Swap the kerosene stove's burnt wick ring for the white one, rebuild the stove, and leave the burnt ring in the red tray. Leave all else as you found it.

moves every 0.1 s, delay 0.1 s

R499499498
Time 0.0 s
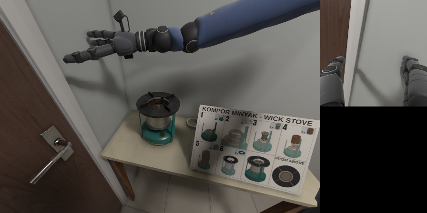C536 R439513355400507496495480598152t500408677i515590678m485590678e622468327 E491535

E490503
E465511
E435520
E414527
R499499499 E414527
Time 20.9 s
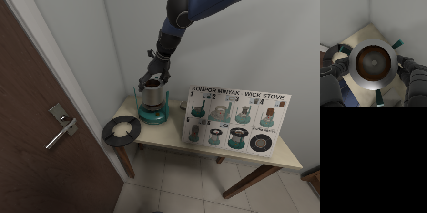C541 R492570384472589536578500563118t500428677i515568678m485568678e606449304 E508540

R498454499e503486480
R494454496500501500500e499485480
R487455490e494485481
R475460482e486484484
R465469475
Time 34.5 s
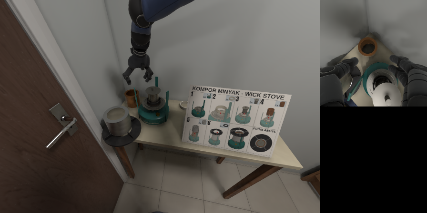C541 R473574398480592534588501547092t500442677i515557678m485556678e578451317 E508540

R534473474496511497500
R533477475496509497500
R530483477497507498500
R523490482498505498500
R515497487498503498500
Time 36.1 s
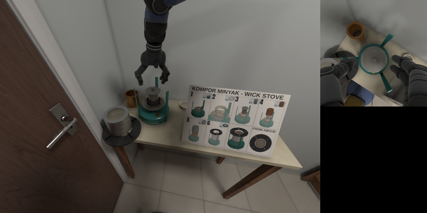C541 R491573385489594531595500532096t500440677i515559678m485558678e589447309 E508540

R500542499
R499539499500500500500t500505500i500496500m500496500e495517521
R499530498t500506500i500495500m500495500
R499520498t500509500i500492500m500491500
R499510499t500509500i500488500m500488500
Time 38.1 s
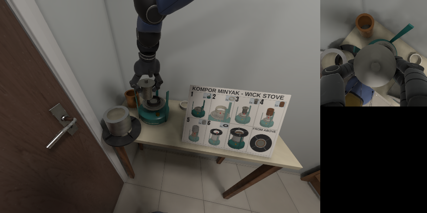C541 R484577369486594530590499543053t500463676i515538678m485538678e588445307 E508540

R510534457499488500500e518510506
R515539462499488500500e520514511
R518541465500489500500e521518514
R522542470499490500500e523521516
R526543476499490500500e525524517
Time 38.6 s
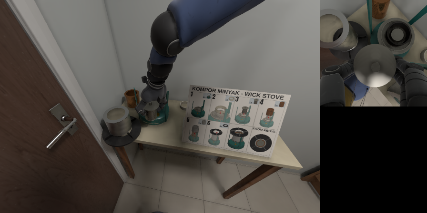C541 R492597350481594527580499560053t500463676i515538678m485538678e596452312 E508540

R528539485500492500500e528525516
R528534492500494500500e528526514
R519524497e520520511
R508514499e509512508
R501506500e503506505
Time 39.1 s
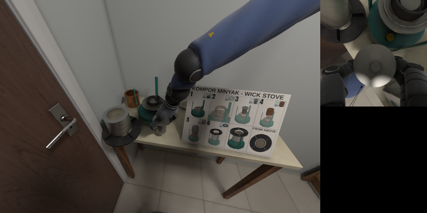C541 R503613346478594524574500567053t500463676i515538678m485538678e606462318 E508540

Re502503502
R499498500500500500500
hold
R499500499
R499506498
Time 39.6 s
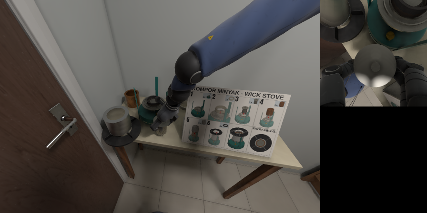C541 R504614346478594524574500567053t500463676i515538678m485538678e606463319 E508540

R499511497
R499512498
R499509499t500521494i500482496m500481495e498506507
R499504499t500507499i500494499m500493499
R499501498t500499500i500501500m500501500
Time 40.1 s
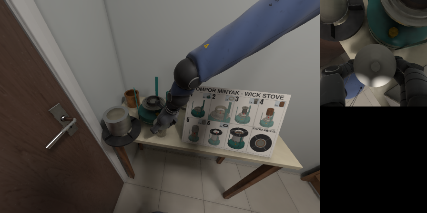C541 R504619345478594524574500567054t500462676i515538678m485538678e604465322 E508540

Rt500498500i500502500m500502500
Rt500498500i500503500m500503500
Rt500497500i500504500m500504500
Rt500487500i500512500m500512500
Rt500481500i500518500m500517500
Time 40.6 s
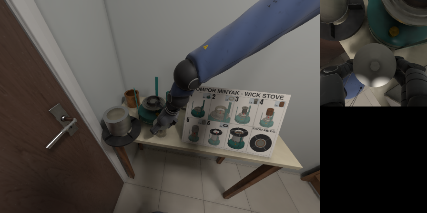C541 R504620345478594524574500567066t500455676i515544678m485544678e604466323 E508540

Ri500514500
Rt500492500i500508500m500508500
hold
hold
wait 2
R499485500
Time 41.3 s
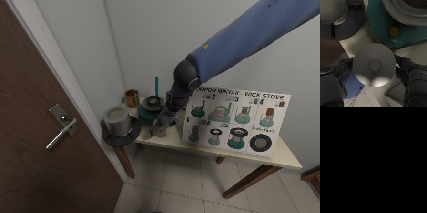C541 R504620345478594524574500567095t500440676i515558678m485558678e604466323 E508540

R499471500
R499460499e513478472
R497458498t500502500i500499500m500499500e511477471
R493462498i500498500m500498500e505480475
R488467499499502499500
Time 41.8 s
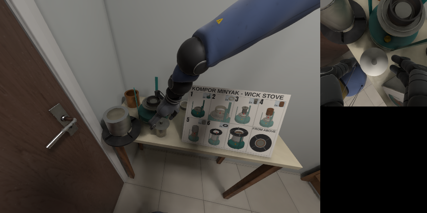C541 R503602345478594525574500567094t500441676i515558678m485558678e608455310 E508540

R480464502499505499500m500499500
R473457506499508499500e481478483
R471455514499510499500e476479485
R471457523499511499500e474483490
R474462532499511499500e474488496
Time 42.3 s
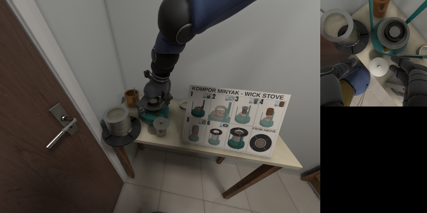C541 R491581351483595526583500556092t500442676i515557678m485557678e597444302 E508540

R477467539499512499500e474493501
R483471545499512500500e476497505
R489475549499511500500e479500508
R499481548500510499500
R508487544500508499500
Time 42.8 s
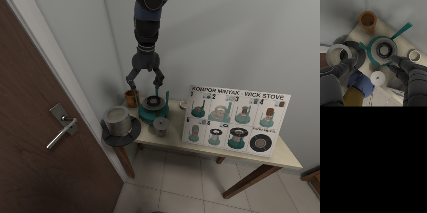C541 R485567375489596526593500538092t500442676i515557678m485557678e586442304 E508540

R514492531500506500500
R515496519
R512498508501502499500
R507498503
R502499500
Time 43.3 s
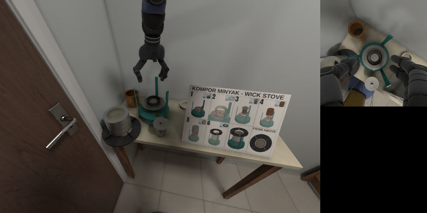C541 R491565385491596526595500532092t500442676i515557678m485557678e587443305 E508540

R500499500
hold
hold
hold
R499513500e499506508
R499529501e498512516
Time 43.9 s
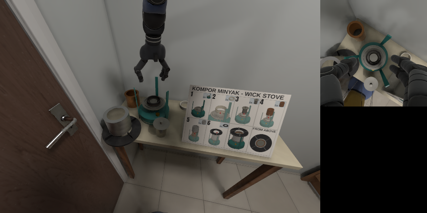C541 R492565385491596526595500532092t500442676i515557678m485557678e587444306 E508540

R499543501e497518523
R498547500e497520525
R499550498e496522527
R499547498e496522526
R499537498e497519521
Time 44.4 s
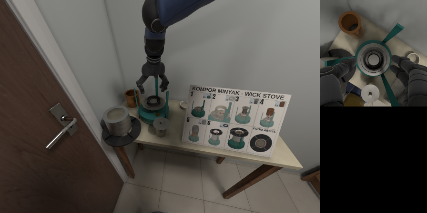C541 R492591385492596526595500532092t500442676i515557678m485557678e584454318 E508540

R499525499t500503500i500496500m500496500e499514514
R499513499t500511500i500488500m500488500e500509508
R499505499i500488500m500488500e501505505
Rt500504500i500497500m500497500e501503503
Rt500512499i500493499m500491499
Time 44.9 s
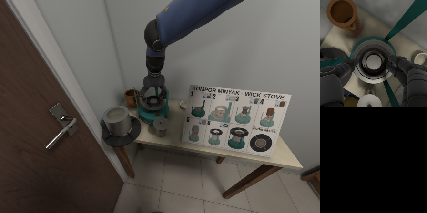C541 R492599385491596526595500532077t500449676i515547678m485549678e584457322 E508540

Rt500524496i500484498m500483498
Rt500531493i500478496m500477496
R499498499t500529494i500479497m500476496
R499489499t500531493i500476496m500473495
R500480500t500529494i500477496m500474496
R509475503500502500500t500527494i500486498m500472495
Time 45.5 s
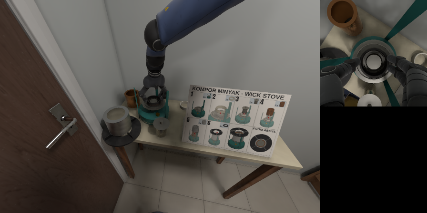C541 R492596385491596526595500532070t500453676i515541677m485550678e585456320 E508540

R520476506500504500500t500524495i500488498m500478497e517491487
R535480507500507500500t500522496i500490499m500479497e526493485
R546485505500508500500t500520497i500491499m500480498e533495484
R552489503500510500500t500519497i500492499m500478497e537498483
R553492502500511500500t500518497m500479497e536500484
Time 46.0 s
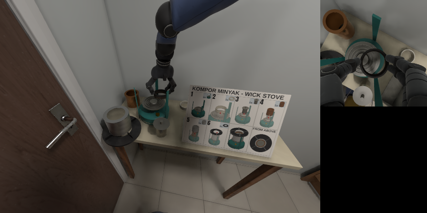C541 R508586388493596527597500522070t500453676i515542678m485550678e599452311 E508540

R553495501500511499500i500493499e534501484
R553496500500512499500t500517497e540510490
R553498499500513499500e545518494
R554499499499514499500e543519493
R553500499499514499500e544523494
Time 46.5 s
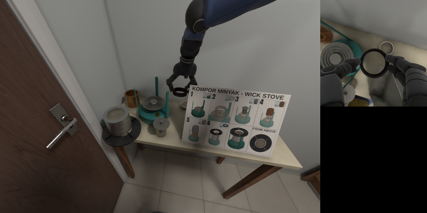C541 R537585389499596528600501501071t500453676i515542678m485550678e621457304 E508540

R552500499500515499500e540522492
R553501499500515499500e535518490
R553502498500515499500e538524491
R553502498500515499500e537525491
R553504498500516499500e530519488
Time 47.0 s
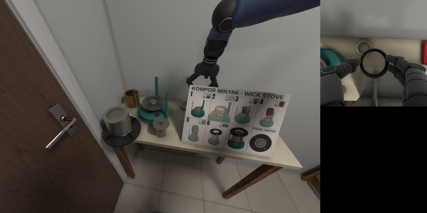C541 R566586388506596527597501474071t500453676i515542678m485550678e642469298 E508540

R553504498500516498500e524512486
R553504497500516498500e523511486
R552505497500515499500e523512485
R553506497500515499500e523513485
R552507497500515499500e521514485
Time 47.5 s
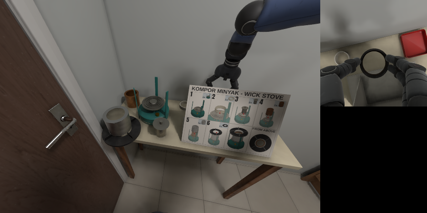C541 R594589387513596524586501449071t500453676i515542678m485550678e655475290 E508540

R552508496500514499500e520514486
R552510496500513499500e521515486
R551510495500513499500e520516487
R551513495500513499500e520518487
R550515494500512499500e519519487
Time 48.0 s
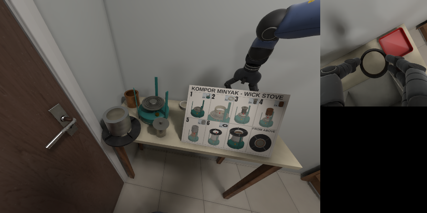C541 R622595385519596519571501429071t500453676i515542678m485550678e665482281 E508540

R550518493500510499500e519520488
R546521492500509499500e519521489
R538526491500508499500e517522492
R528530490500507499500e514522495
R514524493e511520499
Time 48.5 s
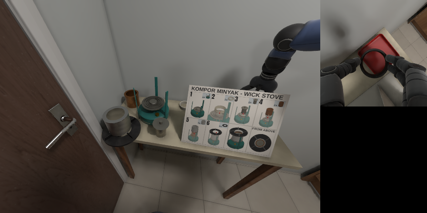C541 R646607382522596515557500418071t500453676i515542678m485550678e674493276 E508540

R504516496501502499500e508518502
Re505511502
R498501499
hold
R499499499
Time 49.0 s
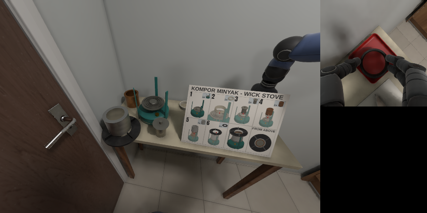C541 R648613381523596515555500417071t500453676i515542678m485550678e676497276 E508540

hold
hold
R501505503502498498500
R502512506503497496500e505516505
R501518504502498496500e508524506
R500520501501499498500e507523506
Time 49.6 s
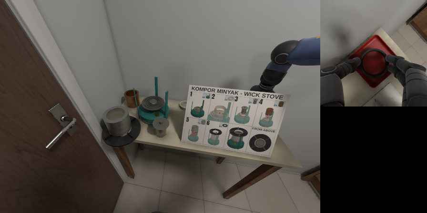C541 R649618382526595518557500418071t500453676i515542678m485550678e677502278 E508540

R499516500e505514503
R499510499501500500500t500513498i500495499m500484498
R499504499t500504500i500498500m500495500
R499503499t500499500i500501501m500501500
Rt500498500i500502501m500502500
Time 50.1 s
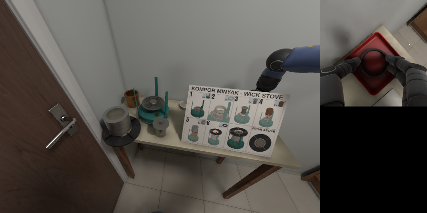C541 R650623383527594519558500418073t500451676i515542677m485551678e678505279 E508540

Rt500497500i500504501m500503500
Rt500497500i500506501m500504500
Rt500494500i500514501m500507500
Ri500515501m500505500
Ri500514501
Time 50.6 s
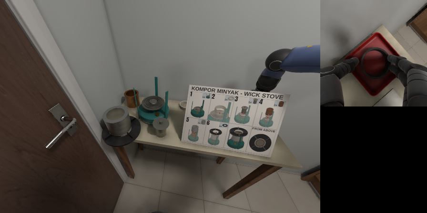C541 R650623383527594519558499418088t500445676i515553677m485559678e678505280 E508540

Ri500508500
Ri500501500m500499499
Ri500496500m500497499
Ri500495500m500496500
Ri500496500
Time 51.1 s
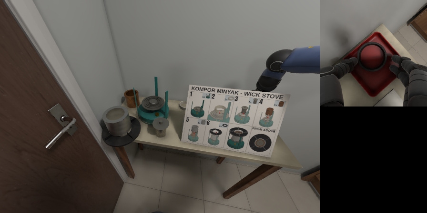C541 R649624382527594519558500418089t500444676i515556678m485556678e678505279 E508540

hold
hold
hold
hold
R499498499
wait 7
R499486499
R498474499t500498500i500501500m500502500
R492469496500498500500
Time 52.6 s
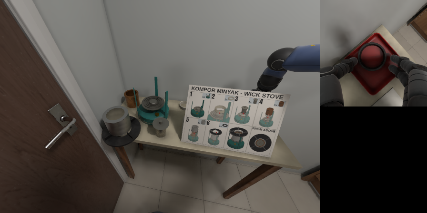C541 R649619382526594520558501418089t500444676i515555678m485555678e678504277 E508540

R483472494499495500500e497488495
R467477496499490500500e492486503
R453481500498486500500e487485512
R445487504498484500500e485487519
R444491506498482501500e484490521
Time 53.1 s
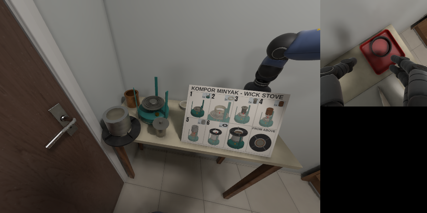C541 R631608382523595522572499431091t500442676i515556678m485556678e673495280 E508540

R447495507497481501500e485492521
R449496507497480501500e485494520
R451498508498480501500e486496520
R452499508498480502500e486497519
R453499509498480502500e486498520
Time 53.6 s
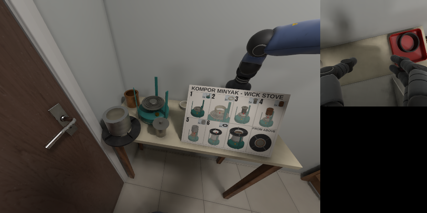C541 R605608386514596524592497460091t500442676i515556678m485556678e664490291 E508540

R454500509498481502500e485499520
R453500509498481502500e484499521
R453501509498480501500e482500523
R452501511498480501500e480500524
R451502513498481502500e478501526
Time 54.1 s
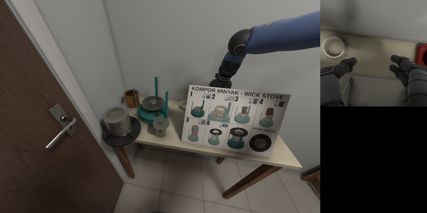C541 R580608392504597523600497495091t500442676i515556678m485557678e653488304 E508540

R449503514498481502500e475502528
R447503514499481501500e472502529
R448503515499483501500e470503529
R453503516499486501500e471504528
R464502515499491501500e477504522
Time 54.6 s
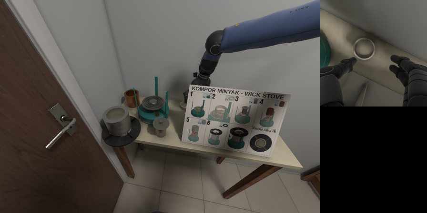C541 R554611400496598519597499526091t500442676i515556678m485557678e637487319 E508540

R475501511500494501500
R486500508500497501500
R493499506500498501500
hold
R499499501
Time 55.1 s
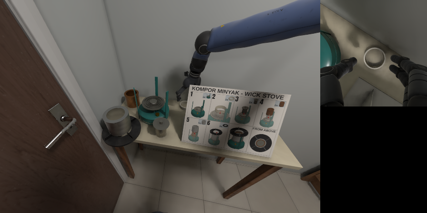C541 R547612404494598518595500532091t500442676i515556678m485557678e632488323 E508540

hold
hold
hold
R500507499500499500500
R501516500500497500500
R501523500500496500500
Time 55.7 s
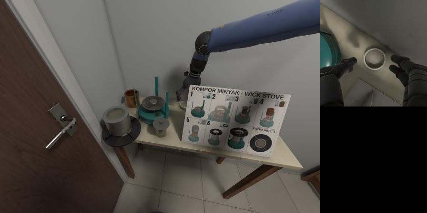C541 R548615405493598518594500534091t500442676i515556678m485557678e632490325 E508540

R500524500501497500500
R499519500501498500500
R499513499t500505500i500495500m500496500
R499507499t500512500i500488500m500488500
R499503499t500512500m500488500
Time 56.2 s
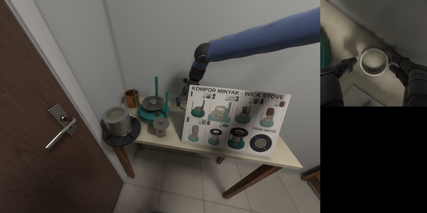C541 R548624405493598518593500537086t500445676i515553678m485555678e633496327 E508540

Rt500504500i500497500m500497500
Rt500513498i500492499m500490499
Rt500525496i500483498m500481498
Rt500530493i500478496m500477496
Rt500529494i500479497
Rt500531493i500476496m500474496
R499500499t500530493
Ri500477496m500475496
Rt500529494
hold
Rt500528494i500478496m500476496
hold
R498493499e498496499
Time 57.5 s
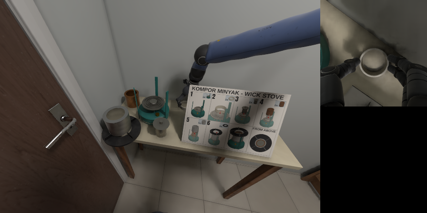C541 R548625405493598518593500537074t500452676i515547678m485549678e633496327 E508540

R497480498i500479497e497488495
R489466496
R478457492500501500500
R467457488
R461460487500501499500
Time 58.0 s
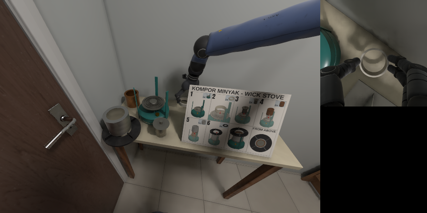C541 R542611403492598518593500536074t500452676i515547678m485549678e628486324 E508540

R457464486500501499500
R454467484499501500500e471480504
R454471483499502500500e470481504
R452473483e468483505
R451477483500501500500e467487506
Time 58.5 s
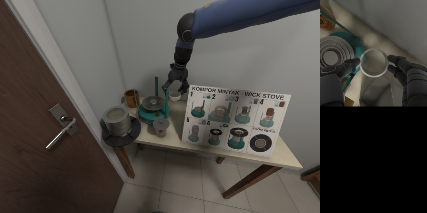C541 R519594395494598518594500534074t500452676i515547678m485549678e613475326 E508540

R449481482500501500500e465489507
R450489482e465494510
R454500484e467500513
R466510488500501500500e475505513
R481516493
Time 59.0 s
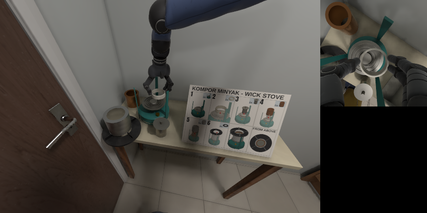C541 R495589387494598519595499532074t500452676i515547678m485549678e595471331 E508540

R494515497
R499511499
R499506499
hold
hold
